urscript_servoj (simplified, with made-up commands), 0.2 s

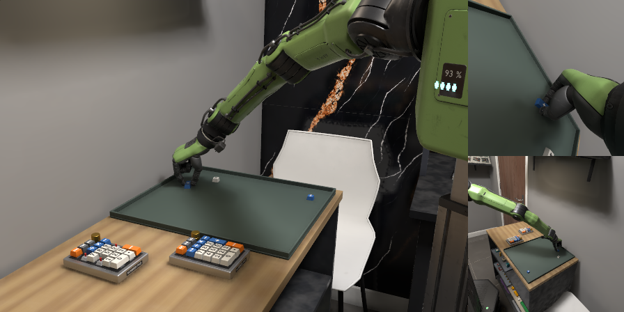R joints -52 70 41 15 91, 96 -800 22, -15 -21 -97, 80 -60 0, 2, tips 15 34 124, 15 60 126, 7 44 66, -10 41 59. Torso joints 723. Base. Camera 656 324 500, -51 -80 -31, -85 53 1
servoj([-0.9054, 1.2203, 0.7094, 0.2662, 1.5877])
rq_move(249)
set_thumb([0.015, 0.034, 0.124])
set_index([0.015, 0.060, 0.126])
set_middle([0.007, 0.044, 0.066])
set_ring([-0.010, 0.041, 0.059])
set_torso([0.723])
set_base([0.000, 0.000, 0.0000])

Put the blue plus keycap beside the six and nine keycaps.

servoj([-0.8976, 1.2148, 0.7109, 0.2601, 1.5780])
rq_move(254)
set_thumb([0.015, 0.041, 0.123])
set_index([0.016, 0.053, 0.124])
set_torso([0.742])
set_base([0.000, 0.000, 0.0003])
